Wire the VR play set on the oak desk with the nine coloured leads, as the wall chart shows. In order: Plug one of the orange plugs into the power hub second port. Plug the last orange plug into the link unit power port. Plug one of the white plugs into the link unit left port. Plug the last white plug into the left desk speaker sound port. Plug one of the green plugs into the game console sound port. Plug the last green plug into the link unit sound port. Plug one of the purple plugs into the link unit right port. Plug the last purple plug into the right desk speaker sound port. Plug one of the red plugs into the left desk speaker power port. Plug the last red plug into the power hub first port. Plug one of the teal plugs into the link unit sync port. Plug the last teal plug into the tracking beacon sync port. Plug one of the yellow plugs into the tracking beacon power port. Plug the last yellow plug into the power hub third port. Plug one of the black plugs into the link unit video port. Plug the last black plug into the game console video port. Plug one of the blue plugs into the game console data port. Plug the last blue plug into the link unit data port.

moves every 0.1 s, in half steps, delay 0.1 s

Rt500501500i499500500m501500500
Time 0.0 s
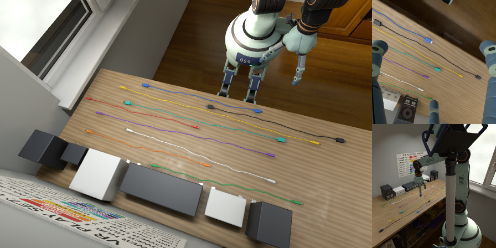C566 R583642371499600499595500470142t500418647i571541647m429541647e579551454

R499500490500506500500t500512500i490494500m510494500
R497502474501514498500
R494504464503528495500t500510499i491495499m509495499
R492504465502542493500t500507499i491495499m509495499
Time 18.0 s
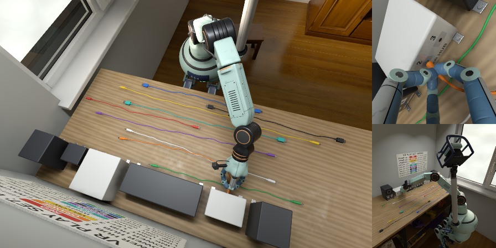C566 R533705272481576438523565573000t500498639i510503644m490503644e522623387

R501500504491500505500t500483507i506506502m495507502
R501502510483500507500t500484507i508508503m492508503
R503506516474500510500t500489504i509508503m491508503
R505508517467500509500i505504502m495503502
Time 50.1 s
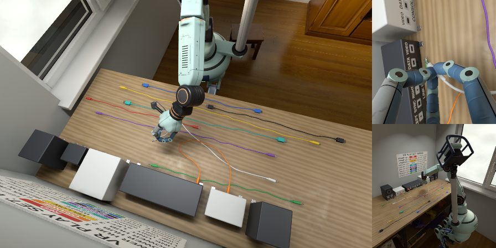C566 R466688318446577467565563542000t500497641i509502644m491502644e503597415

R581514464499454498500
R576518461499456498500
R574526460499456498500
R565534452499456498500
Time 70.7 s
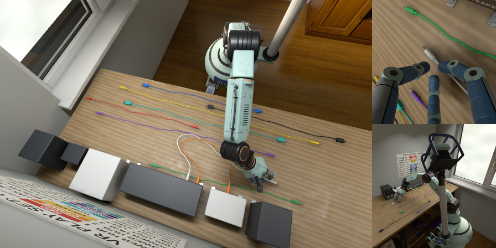C566 R572708282559578478427563528016t500484647i514508646m486508647e542623375

R534518488500508500500
R527522492500506500500
R517522495
R509520495
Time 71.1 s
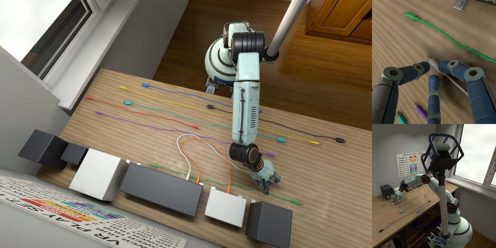C566 R578712280558578475429563531016t500484647i514508646m486508647e545625374

R503516497
R500510500
hold
Ri500502501m499502500
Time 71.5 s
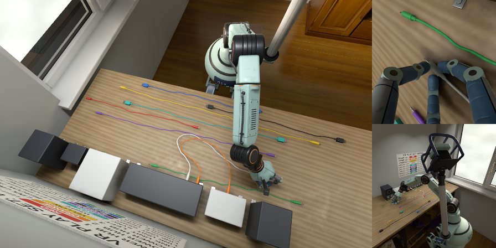C566 R579714280558578475429563531015t500484647i514506646m487506646e545626373

Rm499503501
Ri500503501
Ri500504501m499504501
hold
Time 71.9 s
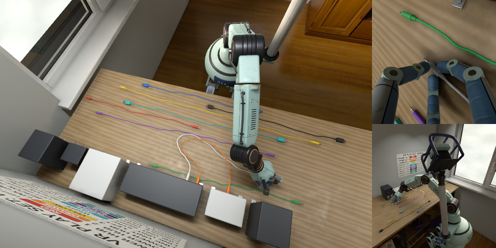C566 R579714280558578475429563531014t500484647i514506646m487506646e545626373

Rm499504501
Rt500501499i499502500m501502500
Rt500506497i494498497m507498497
Rt500510495i487494493m513494493
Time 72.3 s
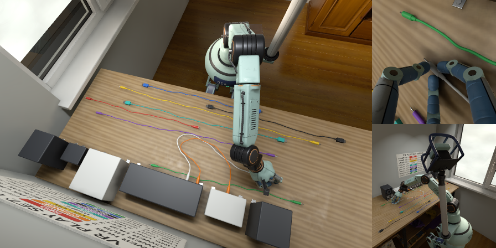C566 R579714280558578475429563531012t500486645i512506645m488506645e545626373

Rt500514493i482491489m518491489
hold
Rt500504498i487496493m513495493
Rt500507496i483493489m517493489
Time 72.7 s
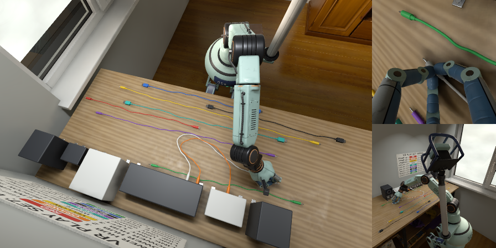C566 R579714280558578475429563531001t500494642i510503643m491503644e545626373

Rt500516489i473487478m527487478
Rt500518487i471486475m529486475
R500496500i470486475
R500492500m530486475
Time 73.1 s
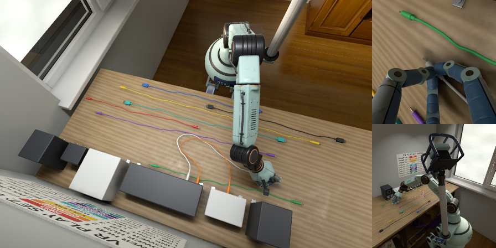C566 R579714280558578475429563531000t500496640i510502643m491502643e545626373

R502492499t500516489
R502492499
R500488500
R498482501
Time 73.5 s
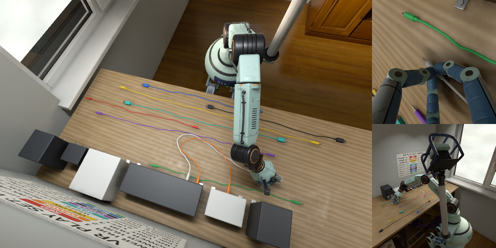C566 R579712280558578475429563531000t500496640i509502644m491502644e545625374

R500478500
R500478500
R500478500
R500480500
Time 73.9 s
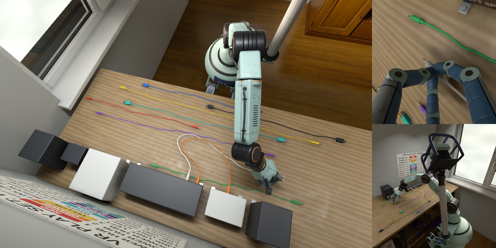C566 R579707280558578475429563531000t500496640i510502644m491502644e545623375

R500488500
hold
hold
R501496504498506494500
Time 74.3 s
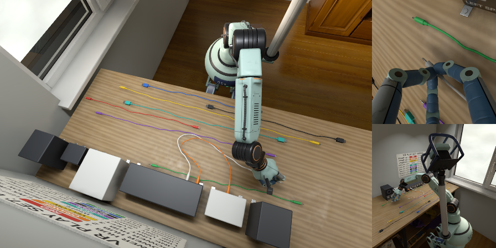C566 R579705280558578475429563531000t500496640i510502644m491502644e545622375

R503492510497514490500
R503488512495522489500
R503488512492530488500
R503488512490536488500
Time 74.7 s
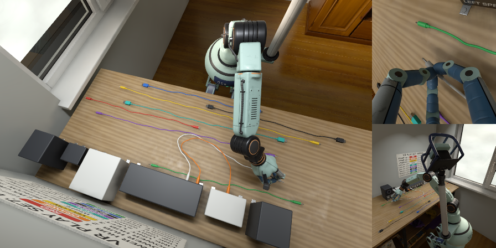C566 R579703282559572463440570538000t500496640i510502644m491502644e545616381

R505486511490540488500
R505486503491542492500
R503488495493542496500
R502494487496544499500
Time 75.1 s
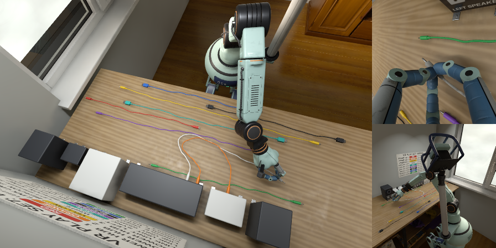C566 R580700282549565441458576549000t500497640i510502644m491502644e547608388

R499500484498544501500
R501504481503544503500
R501506481506544505500
R500506479506544505500
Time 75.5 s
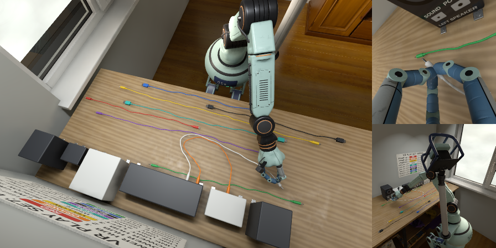C566 R579701277526566430475575561000t500497640i510502644m491502644e552607390

R501508481507544504500
R500508479507544502500
R500506477504544501500
R498506480507542502500
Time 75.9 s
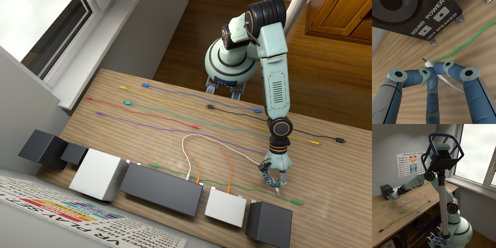C566 R578703273502570428496572570000t500497640i510502644m491502644e558609387

R498506480511540501500
R499506484512536499500
R500506485512530497500
R497506484507522496500
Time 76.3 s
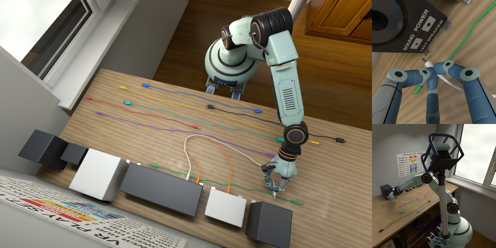C566 R577704270485576436516565574000t500497640i510502644m491502644e563615382

R497508484505516496500
R497506490
hold
hold
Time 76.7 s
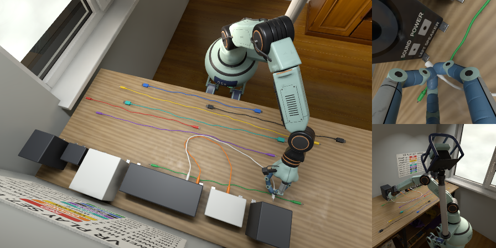C566 R577705268482577440523563574000t500497640i510502644m491502644e564618380

hold
R497500488500504500500
R493500477498508501500
R493500475
R494500481
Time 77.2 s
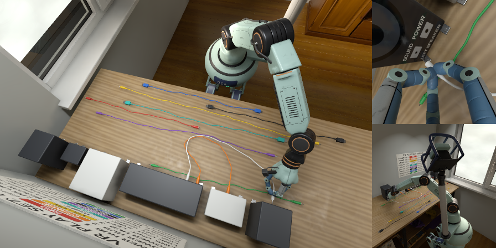C566 R576705265479577440525564573000t500497640i510502644m491502644e565621377

R494500487
R497498488
R497498490
R498500492
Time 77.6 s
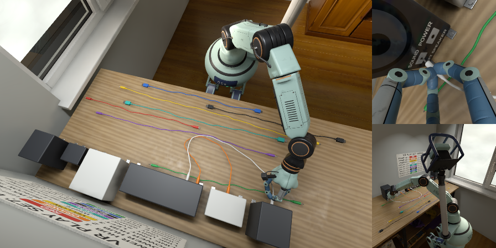C566 R575705262479577440525564573000t500497640i510502644m491502644e565623376

hold
hold
R498500494
R497500490
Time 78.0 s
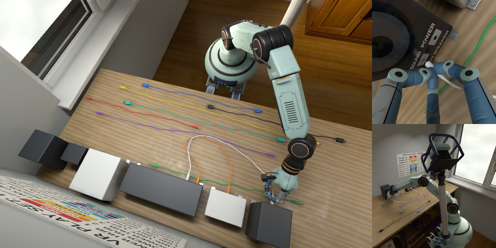C566 R575705261479577440525564573000t500497640i510502644m491503644e565623376

R497500488
R497500488i470486474
R497502490500502500500
R498500492t500514490m529485474
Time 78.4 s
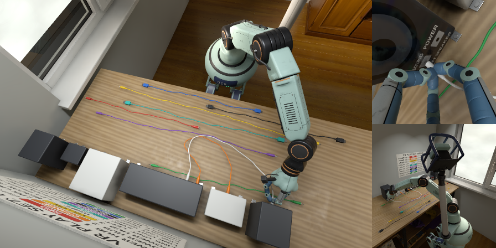C566 R574705260479577440525564573000t500498640i510502644m491503644e565624375

R498500494t500507495i477490483m522489483
R499500498498500501500t500494503i493499496m506498496
R501500504490500503500t500484506i506506502m494505502
R501502510483500507500t500485506i508508503m492507503
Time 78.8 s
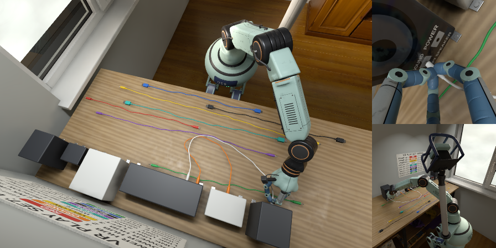C566 R574705260478576439526565572001t500494642i510502644m491503644e565624375

R503506516474498510500i509509503m491508503
R505508517468498511500i505505502m493506502
R507510519464498512500i501501500m498501500
R507510517462498513500t500501500m501499500
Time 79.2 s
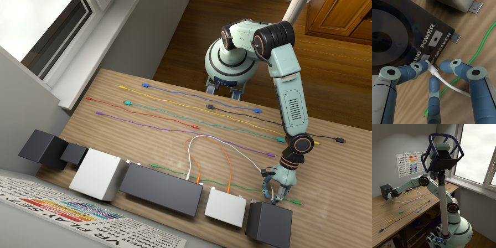C566 R575706263474561425519579558025t500481647i518511647m482511647e566620378

R506510515464496512500t500505498i495496497m506496497
R505508511469496509500t500505500i496497500m504498500
R506504505481498506500m504498500
Ri498499501m502499501
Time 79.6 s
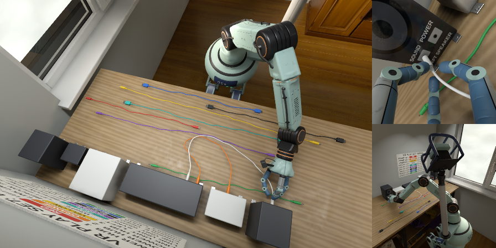C566 R576707265473539412512592538016t500485646i514508646m486508646e568622377

R500500500t500505498i495497498m505497498
Rt500512495i487493493m513492493
Rt500504501i497498501m503498501
Rt500497502
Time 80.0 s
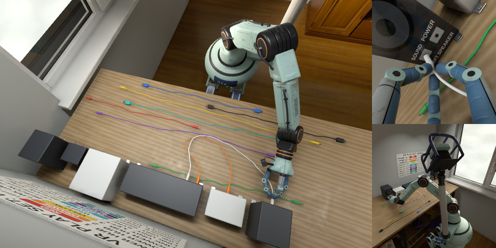C566 R576707265472538412511593536002t500492645i508504644m492505644e568622377

Rt500502499i497498499m503498499
Rt500505497i494496496m506496496
Rt500507497i493496496m507496496
Rt500505498i495498497m505497497
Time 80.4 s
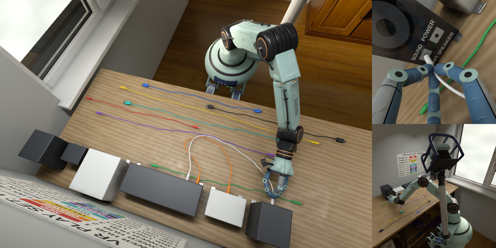C566 R576707265472538412511593536002t500492646i508504645m492505645e568622377

Ri495498498
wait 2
R499498498
R498496494
R497496490
R494496487
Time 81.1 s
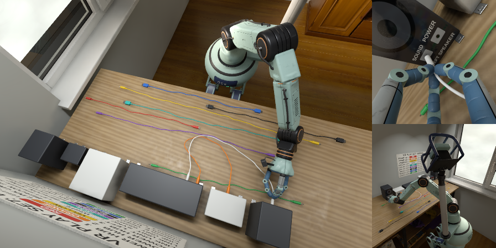C566 R576706265472538412511593536001t500493645i508505645m492505645e568622377

R491498484
R491500482
R491500482t500503499m505496498
R491498482
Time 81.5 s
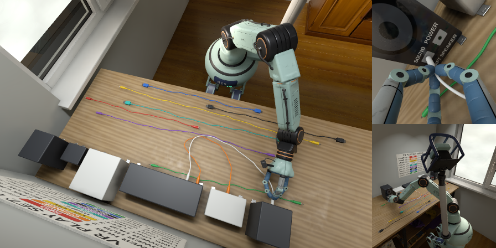C566 R576706263472538412511593536001t500494645i508506645m492506645e568623376

R494500485
hold
R492500488
hold
hold
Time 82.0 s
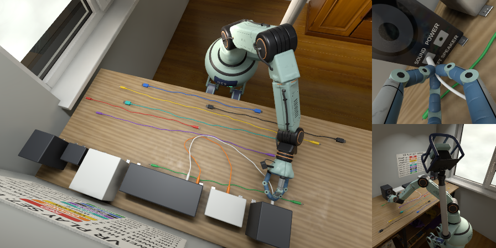C566 R576706263472538412511592537002t500494645i508506645m492507645e568623376

R493500491t500498500i499497499m502497499
R495500497t500491501i505501500m496500500
R496500499t500487502i509503501m492503501
R498500501i509504502m491503502
R502496506m493503501
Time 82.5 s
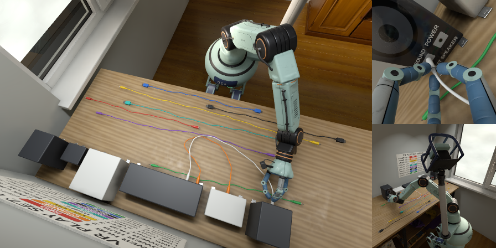C566 R575706263472538412511593536018t500482647i515509646m485509646e568623376

R503490510m497501500
R500476523499502498500i501500500
R496462538501504498500m501500500
R476454553505510496500
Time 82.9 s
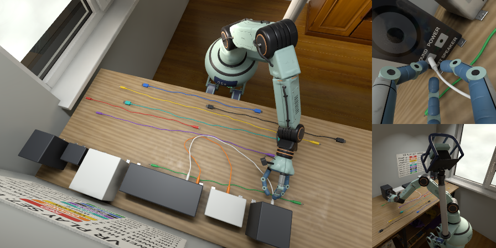C566 R575701268471538412513592536023t500481647i517510647m483510646e567617381

R448456557509518493500
R417466553512524490500
R396478544514526490500t500496500i503502500m497502500
R384488538514526490500
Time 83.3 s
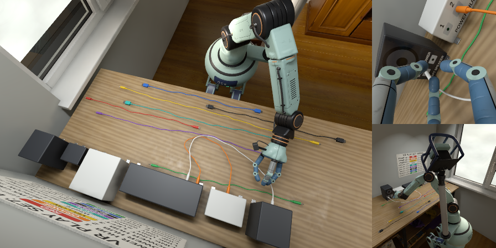C566 R559694280461546420524588540024t500480647i518510647m483510646e560607390

R380494532512526490500m497501500
R378498531513528488500
R380498530513528488500
R379496529512528490500
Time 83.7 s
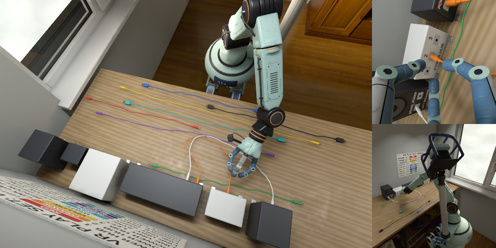C566 R532693287452557434539582541030t500477647i520512647m480511646e552603395

R379496529512526490500
R381496528514526490500
R380498530514526490500
R379498529512526490500
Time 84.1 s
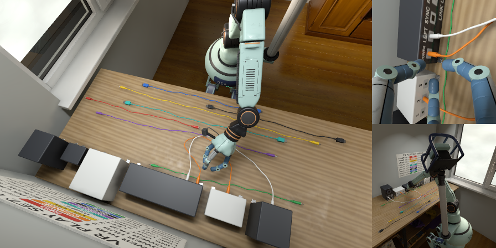C566 R506693294445566449553575540030t500477647i520512647m480511646e544602397

R379500529512526490500
R383508527514526490500
R386516524512526490500
R400532521510524491500
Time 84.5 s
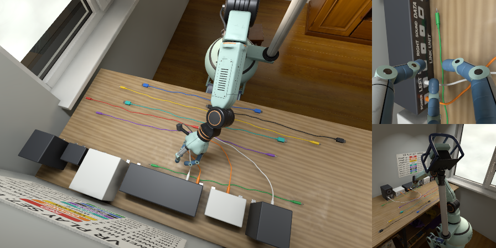C566 R480695300443575467566566535030t500477647i520512647m480511646e536605394

R421546514509518493500
R446552507
R470550503502504499500
R490530501
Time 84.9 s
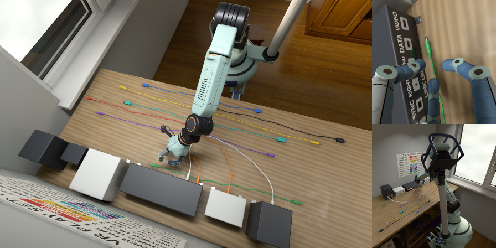C566 R467705303443578475572562531030t500477647i520512647m480511646e530612388

hold
R500500500
hold
R498500499
R486500494
